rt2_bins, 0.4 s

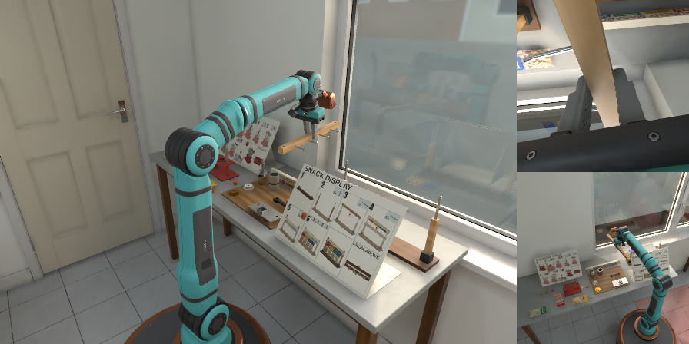R 596 300 328, 19 14 -97, -48 88 3, 23. Base. Camera -15 -894 779, 28 86 -42, 95 -31 -2

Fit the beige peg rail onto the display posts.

0 128 78 146 134 129 60 255 128 128 128
